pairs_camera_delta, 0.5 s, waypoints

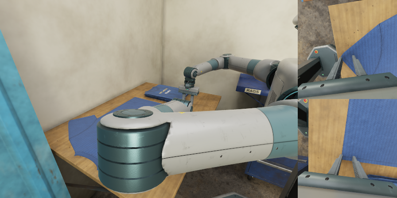R 270 66 1104, 0 91 41, -85 -21 48, 40. L 111 271 647, 1 91 41, -85 -21 48, 40. Base. Camera 538, -1 -91 -41

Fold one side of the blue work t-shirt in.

R: position x=-3 y=+10 z=+7 | L: position x=-1 y=+8 z=+4 rotation rx=-0.4 ry=+0.0 rz=-0.1 | base forward=+0 left=+0 turn_left=+0.0
